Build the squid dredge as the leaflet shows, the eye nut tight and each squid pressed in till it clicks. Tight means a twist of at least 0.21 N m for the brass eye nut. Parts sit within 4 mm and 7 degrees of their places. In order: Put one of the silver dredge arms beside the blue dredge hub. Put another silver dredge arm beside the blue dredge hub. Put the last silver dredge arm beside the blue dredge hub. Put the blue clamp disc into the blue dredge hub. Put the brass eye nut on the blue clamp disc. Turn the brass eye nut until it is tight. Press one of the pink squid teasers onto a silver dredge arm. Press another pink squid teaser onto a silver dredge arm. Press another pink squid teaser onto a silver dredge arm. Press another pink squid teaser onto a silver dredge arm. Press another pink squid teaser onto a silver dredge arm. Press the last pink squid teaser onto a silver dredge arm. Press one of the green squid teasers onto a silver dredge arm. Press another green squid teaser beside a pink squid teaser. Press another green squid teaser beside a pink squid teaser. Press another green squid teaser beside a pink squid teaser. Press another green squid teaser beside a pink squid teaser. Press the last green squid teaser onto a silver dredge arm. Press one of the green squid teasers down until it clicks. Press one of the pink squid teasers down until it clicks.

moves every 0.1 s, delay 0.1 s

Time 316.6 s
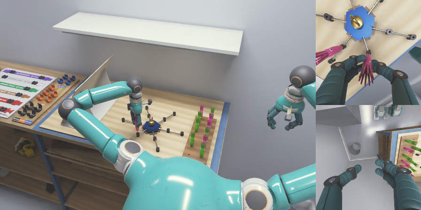C538 R616664429506599514408500539031t500475645i512524647m488523647e650647370 L474720496499600502535502406009t500514644i512487646m488488646e409669460

L500504500
L500505500
L500506500
L500505500
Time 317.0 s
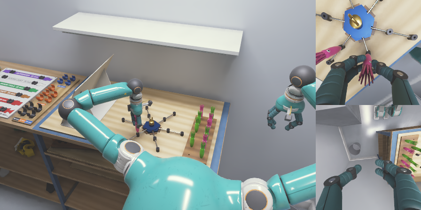C538 R616664429506599514408500539031t500475645i512524647m488523647e650647370 L475722496499600502535502406009t500514644i512487646m488488646e409669460

hold
hold
hold
L500501500
L500503500
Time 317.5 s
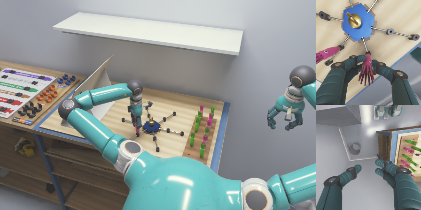C538 R616664429506599514408500539031t500475645i512524647m488523647e650647370 L475723496499600502535502406009t500514644i512487646m488488646e409669460

L500505500
L500506500
L500506500t500467479i500529484m500529484
L500509500t500465477i500531483m500530483
